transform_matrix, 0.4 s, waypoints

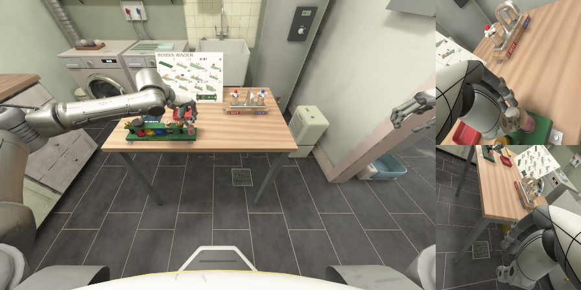R 493 -617 202, 0 0 -100, 57 82 0, 29, tips 15 28 134, 25 73 135, 7 73 135, -11 43 71. L 655 128 93, 1 -1 -100, -76 65 -1, 14, tips 16 -34 134, 26 -64 135, 6 -65 135, -11 -47 60. Base. Head 0 48. Camera 134 -2 512, 67 0 -75, 0 -100 0
right matrix: -0.820 0.572 0.000 0.493 0.572 0.820 -0.002 -0.617 -0.001 -0.001 -1.000 0.202; gripper: 0.029; thumb: 0.015 0.028 0.134; index: 0.025 0.073 0.135; middle: 0.007 0.073 0.135; ring: -0.011 0.043 0.071
left matrix: -0.648 -0.762 0.005 0.655 -0.762 0.648 -0.005 0.128 0.000 -0.007 -1.000 0.093; gripper: 0.014; thumb: 0.016 -0.034 0.134; index: 0.026 -0.064 0.135; middle: 0.006 -0.065 0.135; ring: -0.011 -0.047 0.060
base: 0.000 0.000 0.000
head: -0.001 0.838

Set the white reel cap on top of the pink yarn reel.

right matrix: -0.820 0.572 0.001 0.493 0.572 0.820 -0.002 -0.617 -0.002 -0.002 -1.000 0.203; thumb: 0.014 0.027 0.134; middle: 0.007 0.074 0.135; ring: -0.011 0.044 0.071
left matrix: -0.645 -0.764 0.003 0.655 -0.764 0.645 0.001 0.129 -0.003 -0.002 -1.000 0.093; gripper: 0.000; thumb: 0.016 -0.045 0.131; index: 0.025 -0.059 0.133; middle: 0.006 -0.060 0.133
head: -0.002 0.838
